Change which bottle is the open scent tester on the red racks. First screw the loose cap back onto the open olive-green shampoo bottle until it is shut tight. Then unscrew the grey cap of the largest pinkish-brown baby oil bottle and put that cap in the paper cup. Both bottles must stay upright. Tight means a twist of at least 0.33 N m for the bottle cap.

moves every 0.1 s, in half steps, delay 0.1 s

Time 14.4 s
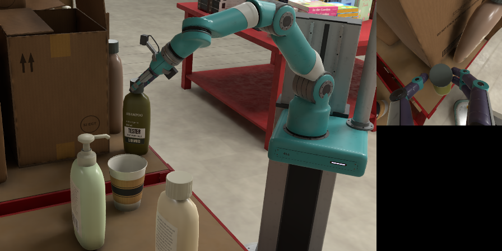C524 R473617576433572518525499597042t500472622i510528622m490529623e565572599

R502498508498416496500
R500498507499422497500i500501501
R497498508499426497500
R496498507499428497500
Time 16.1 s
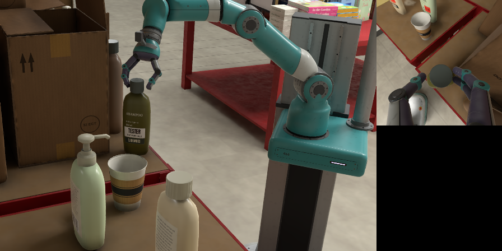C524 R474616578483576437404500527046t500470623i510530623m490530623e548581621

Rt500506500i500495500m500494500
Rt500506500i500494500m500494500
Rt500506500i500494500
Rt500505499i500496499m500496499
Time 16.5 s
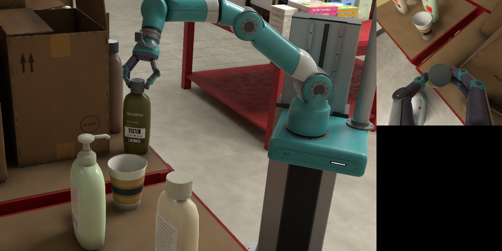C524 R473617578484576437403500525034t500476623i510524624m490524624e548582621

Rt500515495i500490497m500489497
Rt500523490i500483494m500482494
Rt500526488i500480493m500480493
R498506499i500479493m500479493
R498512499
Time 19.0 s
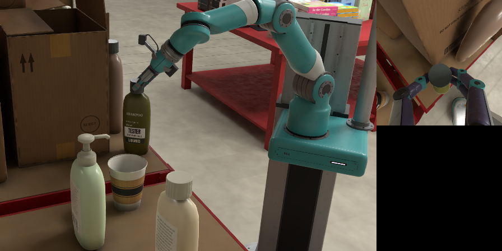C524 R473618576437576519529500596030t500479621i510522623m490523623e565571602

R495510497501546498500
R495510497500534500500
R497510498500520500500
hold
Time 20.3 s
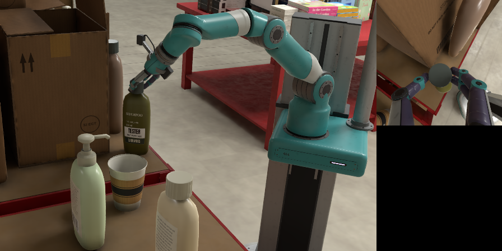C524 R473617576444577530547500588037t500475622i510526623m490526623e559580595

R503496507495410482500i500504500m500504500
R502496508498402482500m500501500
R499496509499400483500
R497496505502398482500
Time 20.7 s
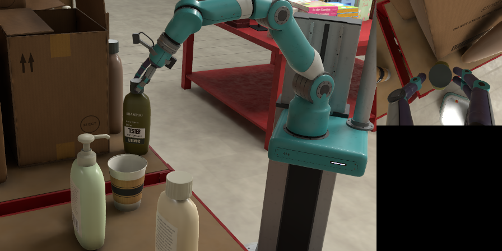C524 R474617577447584494487499599048t500469622i510531623m490531623e564570607

R495496504507400483500
R496496502506416487500
R497498501504436491500
R500498500502464494500
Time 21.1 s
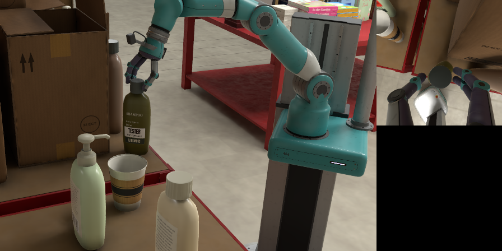C524 R473616577468590470430500571048t500469622i510531623m490531623e555575612

hold
R500500500500498500500
hold
hold
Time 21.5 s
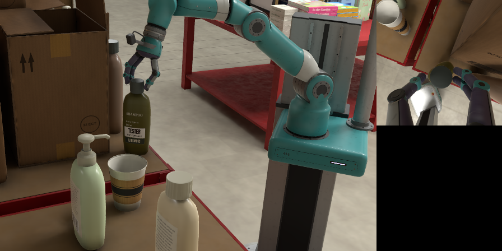C524 R474616577473591467423500563048t500469622i510531623m490531623e551580612

R500502500501496498500t500504500i500496500m500496500
R502500501501492498500t500505500i500495500m500495500
Ri500495500m500495500
Rt500504500i500494500m500495500
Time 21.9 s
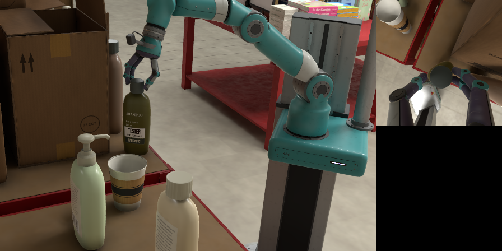C524 R474616577475591467421500561041t500472622i510528623m490528623e550581612

Rt500504500i500494500m500495500
Rt500504500i500494500m500495500
Rt500504500i500494500m500495500
Rt500501500i500498499m500499500
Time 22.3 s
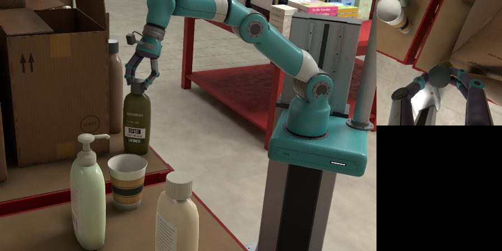C524 R474616577475591466421501561033t500476622i510523624m490523623e549581612

Rt500510497i500492497m500493498
R498502499t500519493i500485495m500486495
R498508499t500525489i500480493m500481493
R498516499500502500500t500524490m500482494
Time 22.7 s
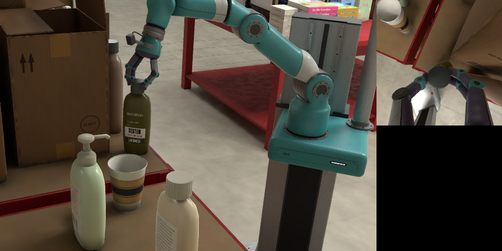C524 R473616577475591466421501561030t500478621i510522623m490521623e549582612

R498520499501512498500i500480493m500482494
R496524495502524497500m500481494
R496526495502538497500
R497528493501546498500
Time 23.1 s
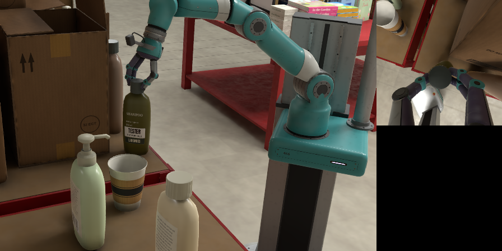C524 R473617577471591470428500569029t500479621i510522623m490522622e551580612

R497528493501544498500
R494530494501534496500
R494530494501520496500
hold
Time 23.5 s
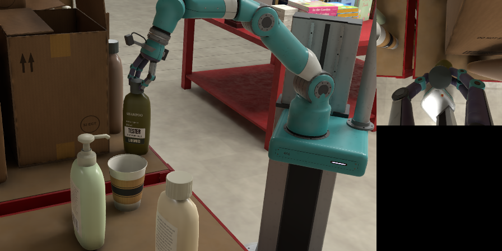C524 R473617577464591478449501586029t500479620i510522623m490522622e555576610

hold
hold
R493532496503508495500
R494534494503514495500
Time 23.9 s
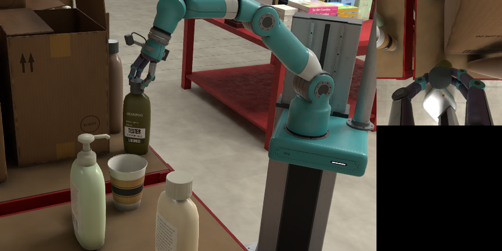C524 R473617577463591479451500587029t500479620i510522623m490522622e555576610

R494534494501522496500
R494534494501530496500
R494534494501532496500
R494534494501532496500
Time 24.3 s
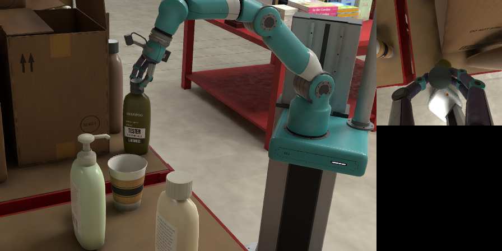C524 R473617577460591486467500594029t500479620i510522622m490522622e556576608

R494534494501534496500
R493534493502534494500
R493534493502534494500
R493534493501534496500
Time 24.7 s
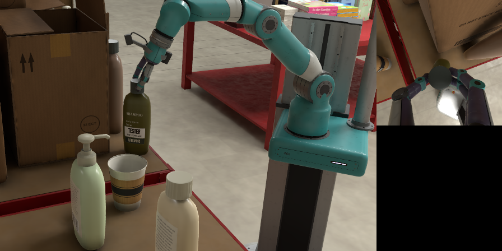C524 R473617577458591495488500599029t500479620i510522622m490522622e556577606

R493534493502534497500
R493534493502534497500
R492534495501530496500
R492534495501522496500
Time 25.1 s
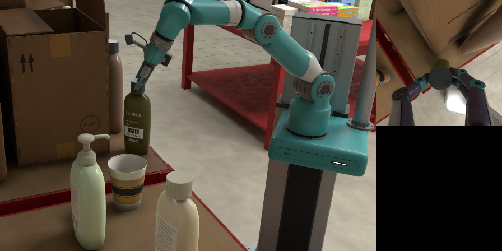C524 R474618577458591505510499599029t500479620i510522622m490522622e555580602

R492534495501514496500
hold
hold
R495516497499502497500t500517495i500484496m500485496
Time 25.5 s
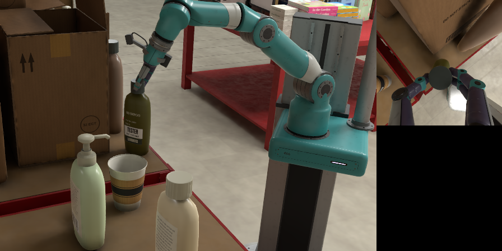C524 R474618577458591508517499599029t500479620i510522622m490522622e554582601

R497500498498502499500t500506499i500494499m500495499
R497498498t500499500i500501500m500501500
Rt500498500i500502500m500502500
Rt500497500i500503500m500503500
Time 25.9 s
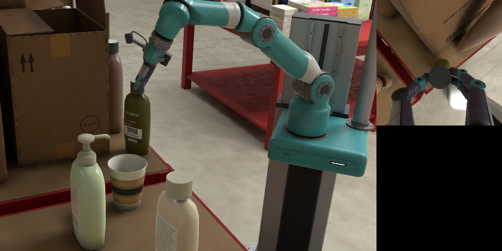C524 R474617576459591508518500598032t500477621i510524623m490524622e554581601

R500498500499502502500t500497500i500503500m500504500
R512480500501506503500t500486501i500513500m500513501
R519460503501508506500
R508452517503514514500t500490501
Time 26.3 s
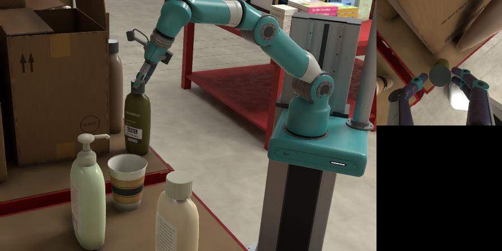C524 R475614577458590509520500598048t500469621i510531623m490532623e555580601

R485452533506518523500
R469456551508518527500
R464460565510518528500t500499500
R467460576510518528500t500499500
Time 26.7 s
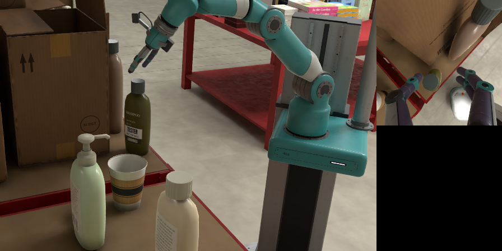C524 R471604585446582518532500595061t500462622i510537623m490537623e559576603

R469458580510518528500
R471458577511516524500
R472462568510516521500
R473474552507514514500
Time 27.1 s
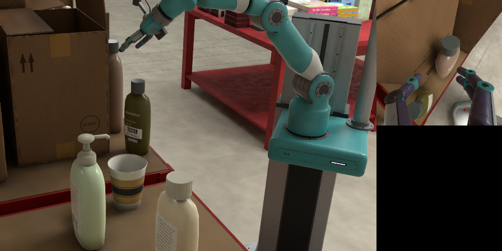C524 R465595601435569531543500590061t500462622i510538623m490537623e561572608

R477486535506510509500
R486496517502506504500
hold
hold
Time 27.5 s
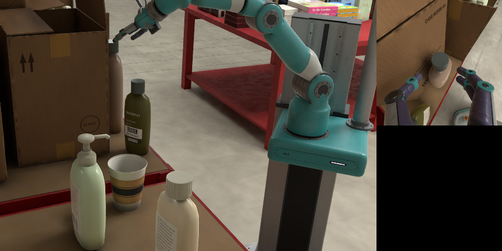C524 R461593608433565537549501587061t500462622i510538623m490537623e558573609

hold
R486512507t500503500i500497500m500497500
R470522516t500505500i500496500
R461532522t500502500i500498500
R462532521t500505500i500496500m500496500
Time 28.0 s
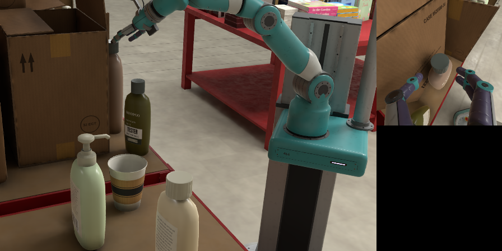C524 R458595609433565537549501587057t500464622i510536623m490536623e556575609

R469528518t500499500i500500501m500499500
R477520513t500499500i500501500
R486512507i500501500m500501500
hold
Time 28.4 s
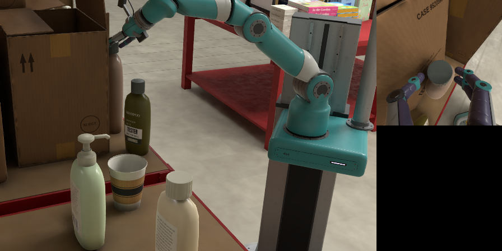C524 R452600613433565537549501587054t500465622i510534623m490534623e550581610

hold
hold
R500500500502504501500t500505500i500495500m500495500
R500500500500508500500
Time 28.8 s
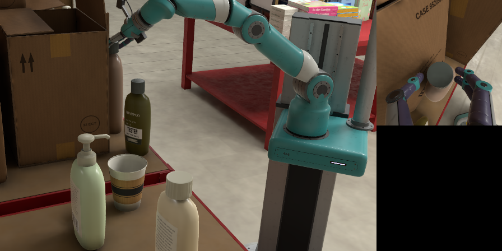C524 R451601614433565537549501587055t500465622i510535623m490534623e550581611

R499500497500506500500t500505500i500495500m500495500
Rt500505500i500495500m500495500
Rt500505500i500495500m500495500
Rt500505500i500495500m500499500
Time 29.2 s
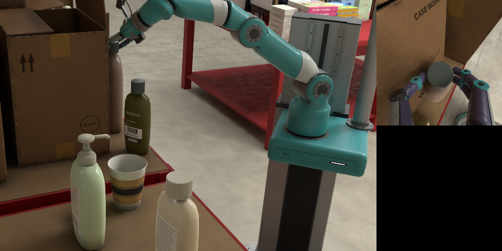C524 R451601613435564540552500585043t500471622i510529623m490529623e548584609

R500500500t500505500i500495500
Rt500504499i500496499m500495499
Rt500513496i500489497m500487497
R500502500t500522492i500481495m500480495
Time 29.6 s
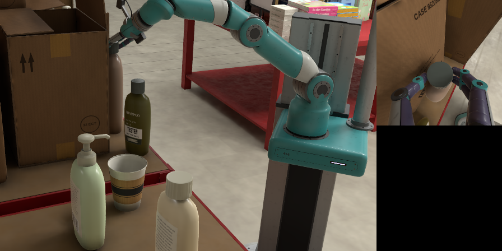C524 R451601614435564540552500585039t500474622i510527623m490528623e548584609

R498508499t500524491i500480494m500479494
R498516499501500498500t500525491i500479494m500479494
R497524498501500496500
R494528498
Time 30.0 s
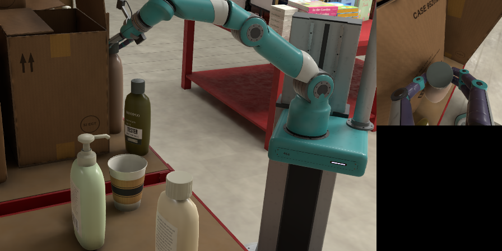C524 R451601614434564540552500585037t500475622i510526623m490526623e549583609

R494528498i500480494
hold
hold
hold
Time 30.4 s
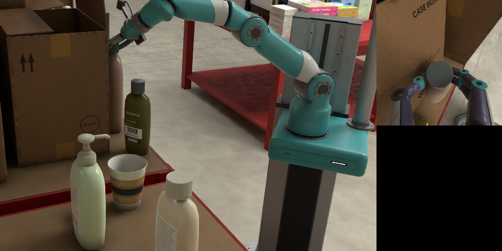C524 R451602614434564540552500586036t500475622i510525623m490526623e548583609

R492530497
R492534497
R492534497499492494500
R494534498499484494500
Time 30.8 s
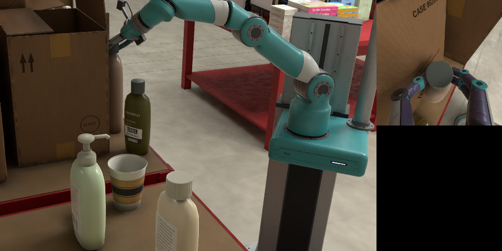C524 R451602614434564540551500586036t500475622i510525622m490526622e549583609

R493534500499476494500
R493534500497470493500
R494532501497466493500
R493532500499466494500
